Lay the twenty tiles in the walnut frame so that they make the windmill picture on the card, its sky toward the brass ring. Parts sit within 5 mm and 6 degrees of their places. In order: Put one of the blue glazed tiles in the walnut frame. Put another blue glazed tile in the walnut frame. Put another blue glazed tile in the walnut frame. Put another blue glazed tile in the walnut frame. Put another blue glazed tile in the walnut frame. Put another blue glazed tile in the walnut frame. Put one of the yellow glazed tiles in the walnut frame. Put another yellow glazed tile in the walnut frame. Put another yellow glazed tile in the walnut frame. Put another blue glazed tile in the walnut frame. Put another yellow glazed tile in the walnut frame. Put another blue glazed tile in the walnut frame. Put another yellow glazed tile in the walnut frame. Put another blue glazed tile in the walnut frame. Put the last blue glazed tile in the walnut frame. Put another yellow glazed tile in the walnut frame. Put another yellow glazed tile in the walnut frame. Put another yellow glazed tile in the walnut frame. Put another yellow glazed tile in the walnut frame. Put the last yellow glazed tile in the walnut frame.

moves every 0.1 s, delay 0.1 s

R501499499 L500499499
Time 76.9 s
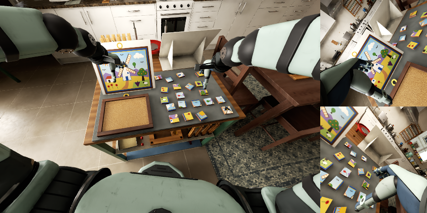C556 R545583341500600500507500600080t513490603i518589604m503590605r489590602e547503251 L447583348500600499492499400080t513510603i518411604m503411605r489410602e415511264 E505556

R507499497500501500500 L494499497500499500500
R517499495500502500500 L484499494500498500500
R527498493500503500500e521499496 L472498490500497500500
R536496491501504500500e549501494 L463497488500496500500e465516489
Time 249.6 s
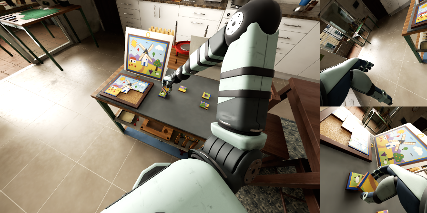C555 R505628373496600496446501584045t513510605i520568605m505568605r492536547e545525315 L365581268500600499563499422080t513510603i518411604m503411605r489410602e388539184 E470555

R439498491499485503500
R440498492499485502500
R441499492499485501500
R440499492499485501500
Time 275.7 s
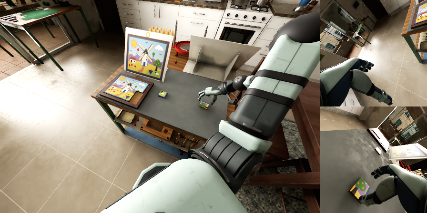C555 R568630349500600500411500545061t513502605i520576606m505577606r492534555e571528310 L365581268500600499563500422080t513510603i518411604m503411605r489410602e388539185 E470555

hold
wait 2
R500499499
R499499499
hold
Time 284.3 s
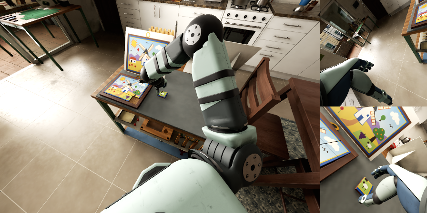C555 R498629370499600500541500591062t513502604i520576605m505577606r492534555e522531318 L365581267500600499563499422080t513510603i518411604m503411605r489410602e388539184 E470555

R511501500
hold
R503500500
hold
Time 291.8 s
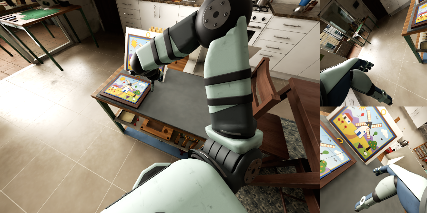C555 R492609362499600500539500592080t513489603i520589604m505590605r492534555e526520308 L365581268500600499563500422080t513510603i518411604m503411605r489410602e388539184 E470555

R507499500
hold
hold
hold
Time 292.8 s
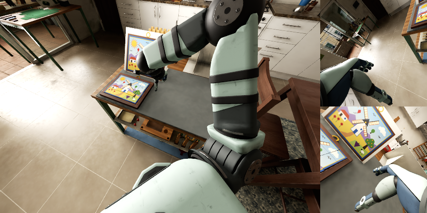C555 R496609362500600500539500592080t513490603i520589604m505590605r492534555e530519308 L365581268500600499563499422080t513510603i518411604m503411605r489410602e389539184 E470555

done
